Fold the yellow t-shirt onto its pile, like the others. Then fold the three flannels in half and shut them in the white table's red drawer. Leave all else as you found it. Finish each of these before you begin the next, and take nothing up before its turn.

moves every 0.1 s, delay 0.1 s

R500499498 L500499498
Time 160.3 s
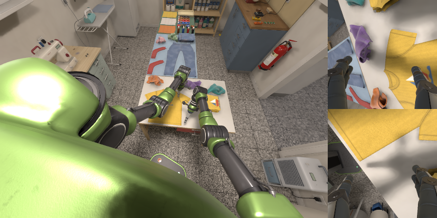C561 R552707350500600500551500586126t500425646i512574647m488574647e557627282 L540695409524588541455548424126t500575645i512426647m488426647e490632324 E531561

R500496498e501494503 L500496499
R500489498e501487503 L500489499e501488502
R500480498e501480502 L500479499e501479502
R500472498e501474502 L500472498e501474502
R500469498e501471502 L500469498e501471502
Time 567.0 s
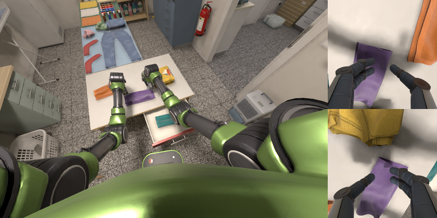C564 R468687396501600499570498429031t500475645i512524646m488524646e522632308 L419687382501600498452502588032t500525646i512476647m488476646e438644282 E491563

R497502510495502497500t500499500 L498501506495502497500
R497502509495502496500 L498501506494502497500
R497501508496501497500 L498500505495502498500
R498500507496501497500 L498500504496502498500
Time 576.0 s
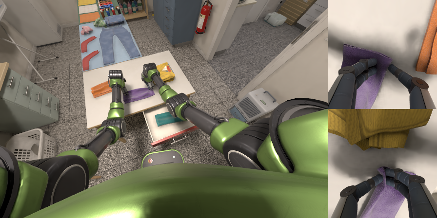C564 R468692398507599490568488428002t500493639i512512642m488512642e518623315 L419691384506599489455512589023t500521645i512481647m488481647e436639289 E491563

R503502496i500488497 L502502496t500495500i500506500m500506500
R503502496t500513495m500487496 L502502496t500495500i500506500m500506500
R504503496t500514494i500487496 L502503496t500495500m500506499
R504503495m500487495 L502503496t500495500i500506500m500507499
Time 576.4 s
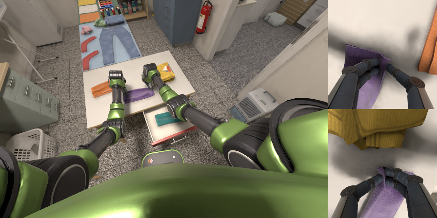C564 R469692397507599490568488427001t500492640i512511643m488510643e518624315 L419691383506599489456512589013t500516646i512485647m488486647e436640288 E491563

Rt500515493i500486495m500486495 L502503496t500495500i500506500
R503504496m500486494 Lt500495500i500506500m500506500
Rt500516492 L501502498t500494500i500507500m500506500
Ri500486494m500485494 Lt500494499i500502499m500506499
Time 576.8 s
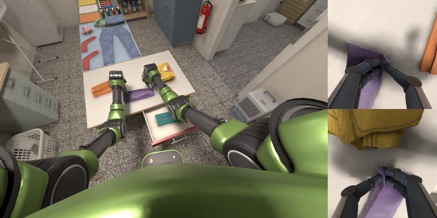C563 R469692397507599490568488427001t500492641i512510644m488510644e519626314 L420691383506599489455512589005t500512646i512489648m488490647e436640288 E491563

Lt500498499m500505499
L500504499t500490495i500510496m500509496
Lt500480490i500518493m500517492
R502503498 L500503499t500472484i500524489m500524488
Lt500472484i500523489m500523488
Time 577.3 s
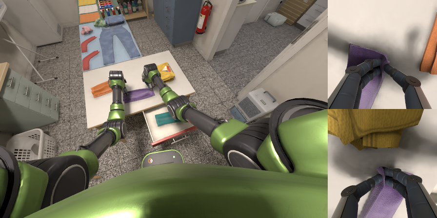C564 R469692397507599490568488427001t500492641i512510644m488510644e519626314 L420691383506599489456512589001t500510646i512491647m488492647e436640288 E491563

L500502499t500473484
Rt500517492
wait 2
R503498496500500500500 L501497497501500500500
R503492495501500501500 L501491495502500501500
R504486494502500502500 L502485494503500502500
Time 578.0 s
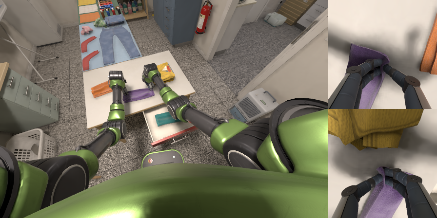C564 R469691396507599490568488427001t500492641i512511644m488510644e519626314 L420691382506599489456512589000t500509645i512492646m488492647e436641287 E491563

R504480493503500502500i500485494 L503480492503500502500
R505476492503500502500t500517491m500484493 L504477491503500502500
R505475491503500502500 L505476490503500502500
R505474491503499503500 L505476489504500503500
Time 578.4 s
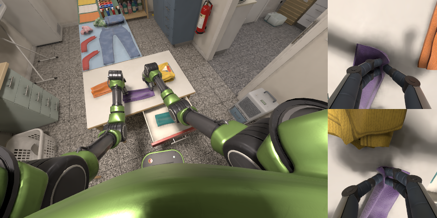C564 R470686394505600493568491427001t500492641i512511644m488510645e521630309 L420685380504600492455509589000t500509645i512492646m488492647e437643284 E491563

R505474490503499503500t500518491 L505475489504500503500
R507473489504500503500 L507474488505500502500
R508472487505500503500 L509473486505500502500
R512470486505500503500i500484493 L511471485506500502500
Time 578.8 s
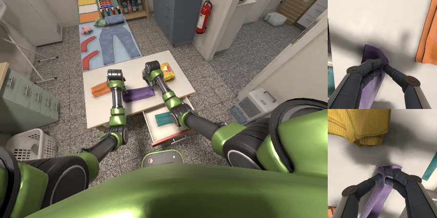C564 R471678392502600496569496427001t500492642i512511645m488510645e524634305 L422678377501600497455503589000t500509645i512492646m488492647e439645280 E491563

R514469485506500503500t500518490m500483492 L514470484506500502500
R518469484506501503500 L517469483506500501500
R521470483506501503500 L520470483506500501500
R524472483506501503500 L523473482507500501500
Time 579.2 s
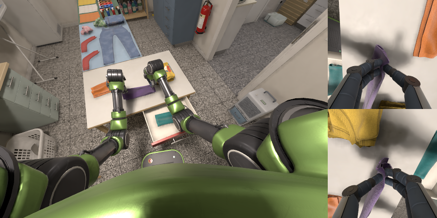C564 R475669388498600503568503427001t500492642i512511645m488510645e527639300 L426669373499600504456496590000t500509645i512492646m488493647e440647275 E491563

R526477482507501502500 L525477481507500501500
R528484481506501502500 L527484480507500501500
R529490480505501502500 L529490480506500501500
R532495479504501502500 L531495479504500502500
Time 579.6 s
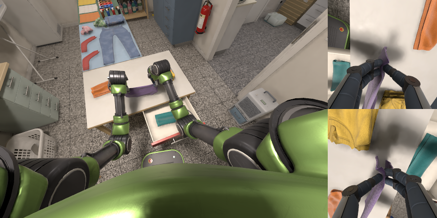C564 R483661383495599510567511427001t500492642i512510645m488510645e532644294 L433661368498599512456489589000t500509645i512492646m488493647e443650270 E491563

R536498478503501501500 L534498479503500501500
R539499478503501501500 L538499478503500501500
R542499478503502501500 L541500478503500501500
R543499477503502501500 L543499478503500501500
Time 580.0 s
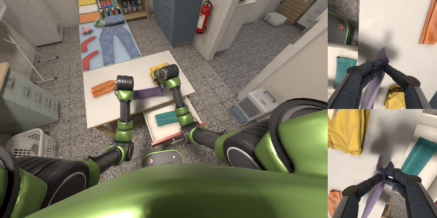C564 R493660376494599514566515427001t500492642i512510645m488510645e538649285 L444660361497599516456484588000t500509645i512493646m488493647e446652263 E491563

R544499478503502501500 L543499478503501501500
R543499479 L542500479
R542500480502502501500 L541500480502501501500
R539500482502502501500 L539500482502500501500
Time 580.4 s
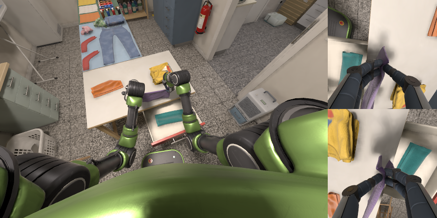C564 R507660370492598518564519426001t500492642i512510645m488510645e545653276 L457660355496598519457481588000t500509645i512493646m488493647e449654257 E491563

R536500484 L536500484502500501500
R532502487501502500500 L533502485502500500500
R529505489501502500500 L530504487501501500500
R525510490500502500500 L526510489
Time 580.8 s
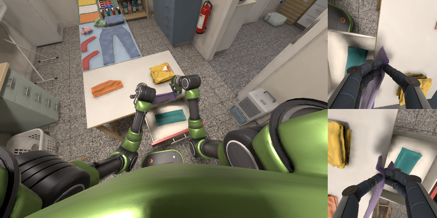C564 R519660365492598520563521425001t500492642i512510645m488510645e549655269 L469660350494598521457478588000t500509645i512493646m488493647e451654254 E491563

R523515491500502500500 L524515491
R521520492499502500500 L521520491499501500500
R519523493499502500500 L520524492
R517525494499502500500 L518525493
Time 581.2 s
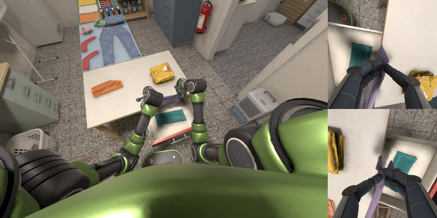C564 R527664362492598520561521424001t500492642i512510645m488510645e551656263 L477664347495597522458478588000t500509645i512493646m488493647e452654252 E491563

R516525495 L516525494
R514523496500502501500 L514523495
R512521496 L512521495
R508514497 L508515496
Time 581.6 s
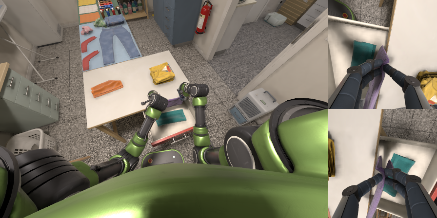C564 R532672361492598519560520422001t500492642i512510645m488510645e552656258 L483672345495598521459479589000t500509645i512493646m488493647e452655250 E491563

hold
hold
hold
hold
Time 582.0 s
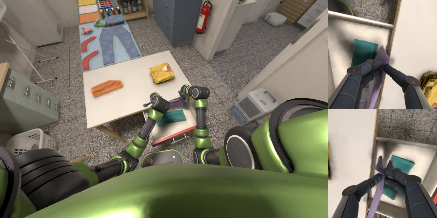C563 R534676360491598519559521422001t500492642i512510645m488510645e552656255 L485676345495598521459479589000t500509645i512493646m488493647e451655249 E491563

hold
hold
hold
R499499500
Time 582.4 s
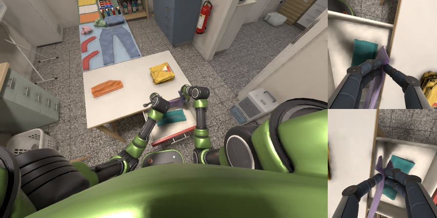C564 R534676360492598519559520422001t500492642i512510645m488510645e552656255 L485676345495598521459479589000t500509645i512493646m488493647e451655249 E491563

L499500499
hold
R499499499
L499499499
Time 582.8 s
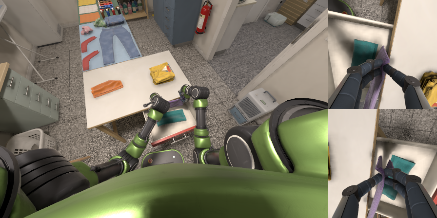C564 R534676361492598519559520422001t500492642i512510645m488510645e552656255 L485676345495598521459479589000t500509645i512493646m488493647e451655249 E491563

hold
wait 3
R500502500 L499502501500501500500
R499506501501501500500 L499505503
R499510503 L498508504501502500500
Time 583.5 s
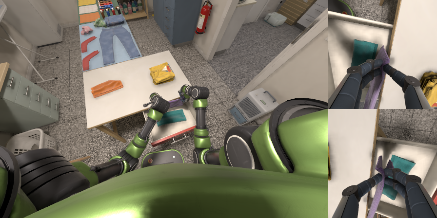C563 R534676361492598519559521422001t500492642i512510645m488510645e552656255 L485677345495598521459479589000t500509645i512493646m488493647e451655249 E491563

R499512503502501500500 L498510505501502501500
R499514503 L498512505502503501500
R499515503503501501500 L498514505502503501500
R499517502503501501500 L499515504503503501500
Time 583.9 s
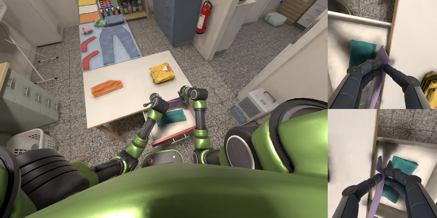C564 R533681362492597521558522421001t500492642i512510645m488510645e552656254 L484680347495597522462478590000t500509645i512493646m488493647e451655249 E491563

R500518501503501501500 L499516503
R500520499503502501500 L499518501503502501500
R500521499503502501500 L500521500
R500522498503502501500 L500523498503501501500
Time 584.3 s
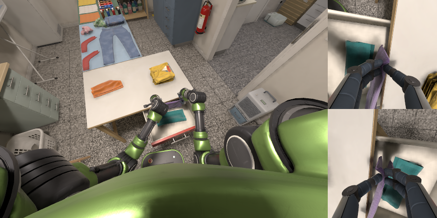C564 R533687363491597524556525421001t500492642i512510644m488510645e552656252 L484686348494597525464475590000t500509645i512493646m488493646e450655247 E491563

R501523496503503501500 L500524497
R502521494 L501522495503500500500
R503519490501503501500 L502521492502500500500
R505517484 L504519486
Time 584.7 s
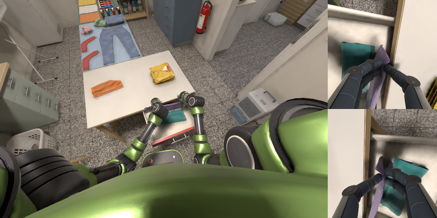C563 R534694362491596527554528421001t500492642i512510644m488510645e552656248 L484693348494596527465472589000t500509645i512493646m488493646e449656245 E491563

R507516479500502501500 L506518480
R508515475500502501500 L508516475
R508515474 L509515473
R508515475500502501500 L508516474
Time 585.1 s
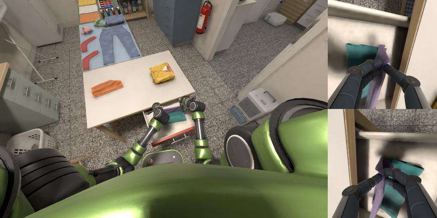C563 R536699356490596527552528419001t500492642i512510644m488510645e552656241 L486699342493596528465472589000t500509645i512493646m488493646e446656241 E491563

R507515478501502501500 L507516476501500500500
R507516480501502500500 L506517478
R506516481501502500500 L506517481501500500500
R506516483501502500500 L506517482
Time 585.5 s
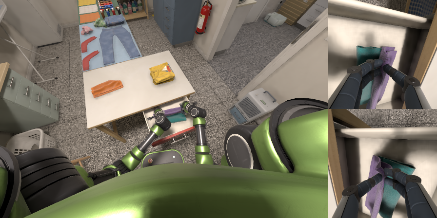C563 R538704349490596528550529418001t500492642i512510644m488510645e552654234 L489704335493596529465471589000t500509645i512493646m488493646e444656237 E491563

R505515483501502501500 L505516483501500500500
R505515485501502501500 L505514484
R505514485501502501500 L504514485501500500500
R505513487 L504513487501500501500
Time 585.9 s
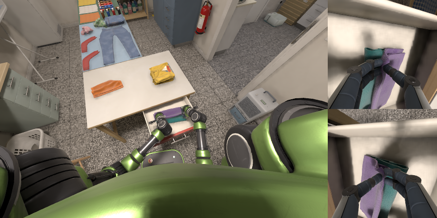C563 R540709344490595529548530418001t500492642i512510644m488510645e551653228 L491709329493595529465470589000t500509645i512493646m488493646e442656235 E491563

R504512488501501501500 L503512488
R503510490 L503511490501500500500
R503509491501501501500 L502510491501500500500
R502506493 L502506494
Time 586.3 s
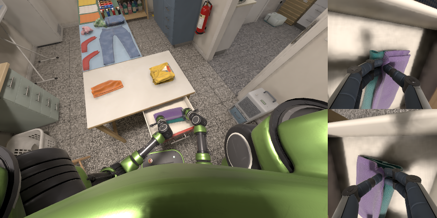C563 R541713341489595530547531417001t500492642i512510644m488510645e550652225 L492713326493595530465469588000t500509645i512493646m488493646e441656234 E491563

L501503496
hold
hold
R500500500
hold
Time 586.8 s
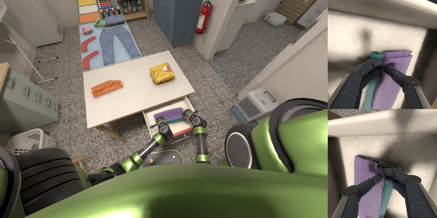C563 R542715340489595530546532417001t500492642i512510644m488510645e550651223 L492715325493595531465469588000t500509645i512493646m488493646e440656234 E491563

Rm500484493 Lt500474484m500521489
Rt500512494i500490496m500489495 Lt500482489i500513493m500514493
R500499499499500499500t500499501i500501500m500500499 Lt500498497i500499498m500499498
Rt500489503i500508502m500508502 L501500499499500500500t500510500i500489500m500489500
R500499499498500499500t500487504i500509502m500509502 Lt500511501i500488501m500487501
R500500499498500499500t500487503i500509502m500509502 L501499499498500499500t500512501i500488501m500487501
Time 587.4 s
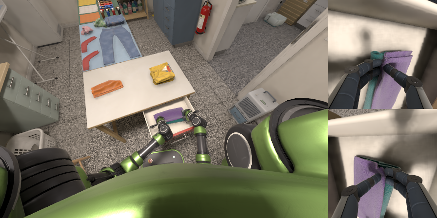C563 R542715339490595529547531417010t500487644i512514645m488514646e550652224 L492715325493595530465469588008t500513644i512488646m488488646e440656234 E491563

R500500499497501500500t500494501i500504501m500504501 L501499499498499499500t500506501i500494501m500494501
R500500498497501499500t500499500m500501500 L501499498497499499500t500502500i500498500m500499500
R501499498496501499500 L501499498496500499500t500499500i500501500
R500498498495500499500 L501498498495500498500t500497499i500502499m500503499
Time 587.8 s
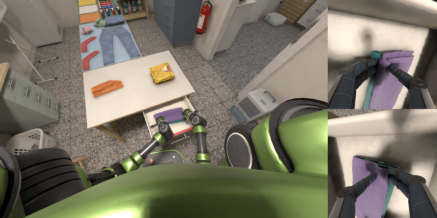C563 R542715339491596527546528416024t500479646i512519647m488520647e550652225 L493715324493596528464472589024t500521646i512480647m488480647e441656234 E491563

R501497497493501498500t500501500 L501497497493500498500t500494498i500505499m500505499
R501496497492501498500 L501496497492500498500t500494498
R501495496491501497500 L501495496491500497500t500496499m500503499
R501493495491501497500 L501493495491500497500t500499500
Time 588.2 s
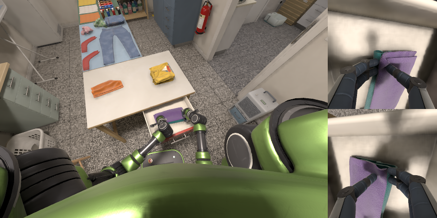C563 R542714338493598519546521414023t500480646i512519647m488519647e551652226 L493714324496598521464479591015t500516644i512484646m488484646e442656235 E491563

R501491495491500497500 L501491495491500497500
R501488495491500498500 L501488495492500498500t500501501i500499501m500499501
R501485497492500498500 L501486497493500498500t500502501
R500481500 L500481500t500505501i500496501m500496501
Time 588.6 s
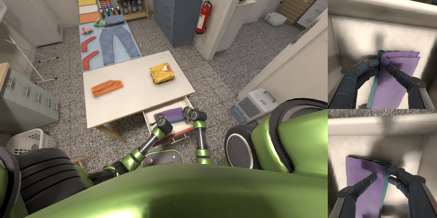C563 R543711337495599510546511412022t500480646i512519647m488519647e552653229 L494711322498599511463489592014t500516644i512484646m488484646e443656236 E491563

R499476504498499499500 L498476504t500504501
R497472508500498500500 L496471508
R495467511501498500500 L496468511i500499500
R494465514501498500500 L495466513501500500500
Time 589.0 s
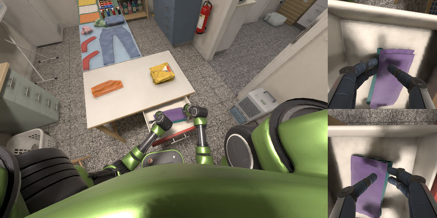C563 R542704338496600507547508412022t500480646i512519647m488519647e552654232 L493704324500600508463492593022t500520645i512481647m488481647e444656237 E491563

R494464515501498500500 L494465515
R494464517501498500500 L494464517501500501500
R493465518501497500500 L493465518501500501500
R493466520502497500500 L492466520502500501500
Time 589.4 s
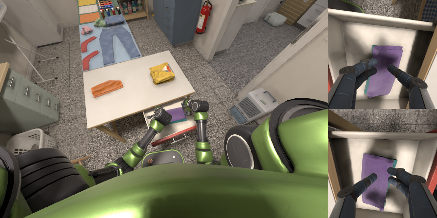C563 R540693343496600508549509413022t500480646i512519647m488519647e552655238 L491693329499600509463491593022t500520645i512481647m488481647e446656240 E491563

R492467521502497500500 L492466521
R491467522502497500500 L491467522
R491468523 L491468523502500500500
R491470524501497500500 L491470523
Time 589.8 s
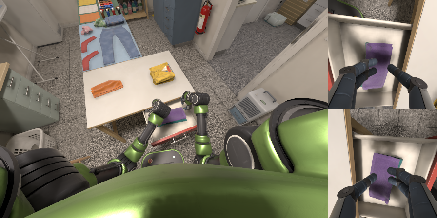C563 R538682351496599510552511415022t500480646i512519647m488519647e552656247 L489682336499599511463490592022t500520645i512481647m488481647e449656245 E491563

R491471523 L491472523
R492474522501498501500 L492473522501500501500
R493477519501498500500 L492477519501500501500
R495484513 L495483513
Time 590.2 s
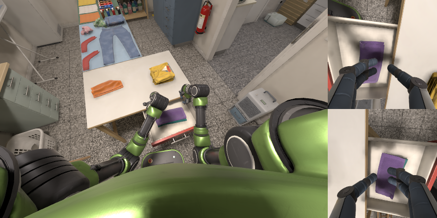C564 R535674358495599511554511417022t500480646i512519647m488519647e552656258 L486673343498599512463488592022t500520645i512481647m488481647e452655251 E491563

hold
R498495502
hold
hold
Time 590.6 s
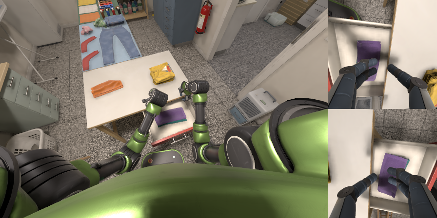C564 R534671361495599511555512417022t500480646i512519647m488519647e552656263 L485670346498599512463488592022t500520645i512481647m488481647e454654254 E491563

hold
hold
B502506503
B506516509
B510528515
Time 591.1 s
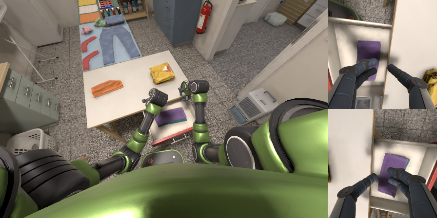C563 R534671361495599511555512417022t500480646i512519647m488519647e550656263 L485670346498599512463488592022t500520645i512481647m488481647e453654255 E491563

B514539521
B517548525
R497499499 B520554529
B521558531
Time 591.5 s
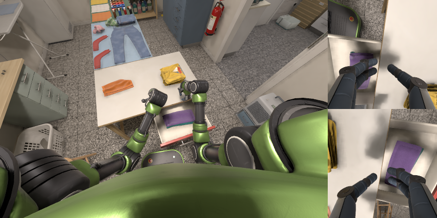C563 R533671361495599511555512417022t500480646i512519647m488519647e550656263 L484670346498599512463488592022t500520645i512481647m488481647e452654255 E491563

B521560533
B520560533
B520558532
B519553529
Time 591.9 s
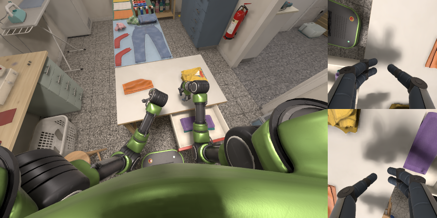C564 R534671360495599511555512417022t500480646i512519647m488519647e552656262 L485670345498599512463488592022t500520645i512481647m488481647e454654254 E491563

B517546525
B513538520
B510528515
B506516509
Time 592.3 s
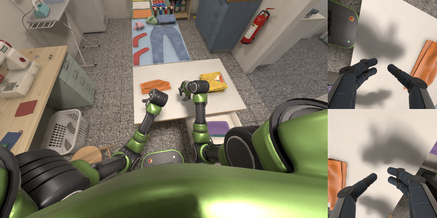C564 R535671360496599511555511417022t500480646i512519647m488519647e553656262 L486670345499599512463488592022t500520645i512481647m488481647e455654254 E491563

hold
hold
hold
hold
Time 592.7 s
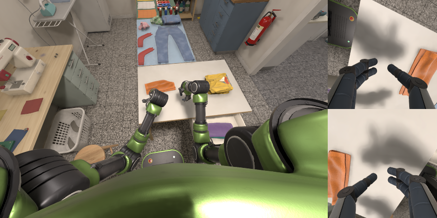C564 R535670360496599511555512417022t500480646i512519647m488519647e552656262 L486670345498599512463488592022t500520645i512481647m488481647e455654254 E491563

L497500500
hold
hold
hold
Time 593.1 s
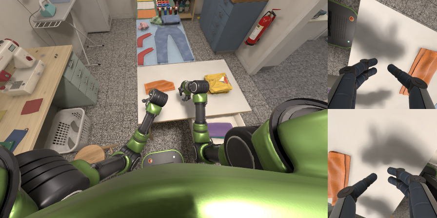C564 R534671361495599511555512417022t500480646i512519647m488519647e552656263 L485670346498599512463488592022t500520645i512481647m488481647e454654255 E491563

hold
R498500504t500494500i500505500m500506500 L498500505t500506500i500494500m500494500
R495500510500501500500t500491500i500509500m500509500 L494501512500501500500t500509500i500491500m500491500
R492501517 L491501519499502500500
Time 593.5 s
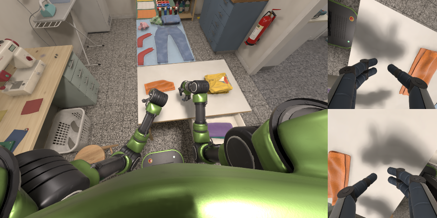C563 R534671361495599511555512417024t500479646i512520647m488520647e551656263 L485670346498599512463488592023t500521646i512480647m488480647e454654255 E491563

R490501522499502499500 L489501524
R489502525 L489501528499502500500
R488501527499502499500 L487502530499502500500
R487501529 L486502533499503500500
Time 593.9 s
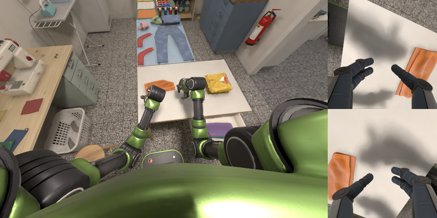C564 R532671367496599510554511416040t500471646i512528647m488528647e551655269 L482671353498599511465489593039t500529646i512472647m488472647e455653259 E491563

R487501531500503499500 L485502535499503500500
R486502533500503499500 L484502537499503500500
R485502534499503499500 L484502538499503500500
R486502534 L484502538
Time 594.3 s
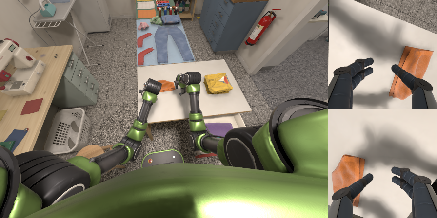C564 R528672377497600509552509415040t500471646i512528647m488528647e549653278 L478672364498600509468491594040t500529646i512472647m488472647e455650267 E491563

R486502533499502500500 L484502537500503500500
R486502532500503500500 L485502536500503500500
R487502530500503499500 L486502534499503500500
R488501528 L487502531
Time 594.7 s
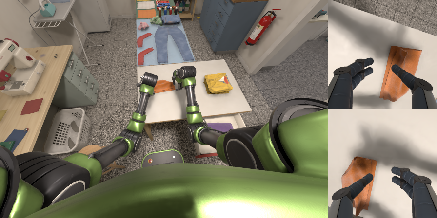C564 R523673388498600508549508413040t500471646i512528647m488528647e546649288 L473673376499600508471492595040t500529646i512472647m488472647e455646276 E491563

R489501526500502499500 L488501529499502499500
R490501522 L489501525500502499500
R492500518500501500500 L491500521500502500500
R494500512500501500500 L494500513
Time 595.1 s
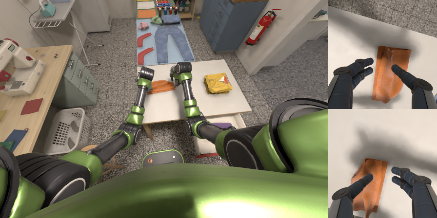C564 R520674397499600507547507412040t500471646i512528647m488528647e544645296 L469674386499600507473493596040t500529646i512472647m488472647e455642284 E491563

L496499507
hold
hold
hold
